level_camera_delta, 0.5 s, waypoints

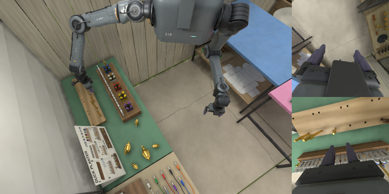R -519 1133 680, 2 100 1, -49 0 87, 36. L 414 1139 443, 0 100 0, -98 0 18, 94. Base. Camera 2117, -5 89 46, 100 6 0

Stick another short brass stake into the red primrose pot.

R475532465500500501500 L500500500 B500500500
